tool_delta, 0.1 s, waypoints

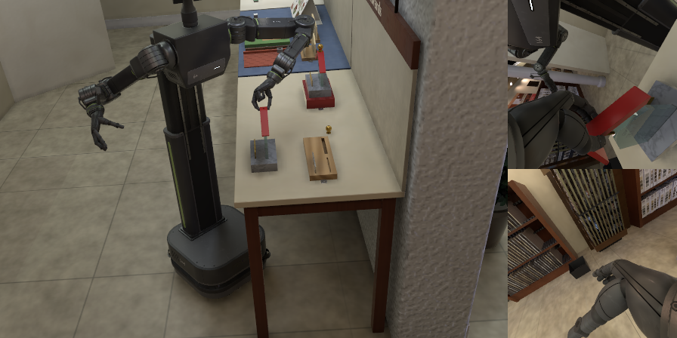R -579 932 1672, 81 47 -34, -52 30 -80, 81, tips 13 -10 103, 18 89 104, 3 90 105, -11 90 102, -24 88 86. L -37 1009 1968, 1 83 -55, 100 0 2, 25, tips 12 -19 104, 20 -57 105, 6 -56 106, -9 -36 47, -18 -35 43. Base. Camera 1246, -4 55 83, 100 7 0

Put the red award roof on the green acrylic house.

R500499500 L506498509501499501486t500481495i499508498m499512495r501501501l500500500 B500500500
